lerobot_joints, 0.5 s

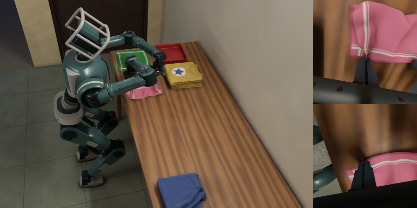R joints 106 3 -105 108 -80 73 6, 321 55 31, 2 -1 -100, 100 10 2, 2. L joints 87 19 -87 83 -85 98 -27, 467 64 37, -17 5 -98, -99 1 17, 2. Torso joints 255. Base. Camera 15 -1431 1384, 22 67 -71, 96 -26 5
{"right_j1.pos": 105.8, "right_j2.pos": 3.2, "right_j3.pos": -105.4, "right_j4.pos": 108.0, "right_j5.pos": -80.1, "right_j6.pos": 72.6, "right_j7.pos": 5.7, "right_grip.pos": 2, "left_j1.pos": 87.3, "left_j2.pos": 19.4, "left_j3.pos": -87.5, "left_j4.pos": 82.7, "left_j5.pos": -85.3, "left_j6.pos": 98.1, "left_j7.pos": -26.8, "left_grip.pos": 1, "t1.pos": 254.7, "forward.pos": 0.0, "left.pos": 0.0, "turn_left.pos": 0.0}

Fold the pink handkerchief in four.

{"right_j1.pos": 111.4, "right_j2.pos": 11.7, "right_j3.pos": -102.3, "right_j4.pos": 117.1, "right_j5.pos": -77.2, "right_j6.pos": 75.4, "right_j7.pos": 8.6, "right_grip.pos": 0, "left_j1.pos": 90.4, "left_j2.pos": 14.1, "left_j3.pos": -84.8, "left_j4.pos": 80.4, "left_j5.pos": -83.3, "left_j6.pos": 99.2, "left_j7.pos": -23.2, "left_grip.pos": 0, "t1.pos": 254.7, "forward.pos": 0.1, "left.pos": 0.0, "turn_left.pos": 0.0}
